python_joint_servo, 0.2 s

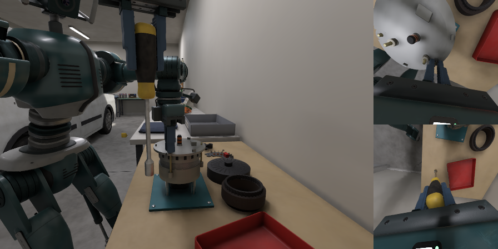R joints 118 49 -96 91 -71 104 -88, 469 -261 364, -1 1 -100, 76 66 0, 29. L joints 90 4 -93 84 -90 87 116, 433 -58 168, 0 0 -100, 59 -81 0, 9. Torso joints 398. Base. Camera 595 -518 327, -24 95 -19, 97 24 0
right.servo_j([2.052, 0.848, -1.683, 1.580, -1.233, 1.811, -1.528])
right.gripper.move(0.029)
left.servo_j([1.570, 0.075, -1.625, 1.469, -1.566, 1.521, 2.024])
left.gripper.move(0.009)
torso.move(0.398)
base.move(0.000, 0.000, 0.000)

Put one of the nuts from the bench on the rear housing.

right.servo_j([2.052, 0.847, -1.683, 1.578, -1.233, 1.812, -1.529])
right.gripper.move(0.000)
left.servo_j([1.566, 0.079, -1.627, 1.473, -1.571, 1.518, 1.509])
left.gripper.move(0.000)
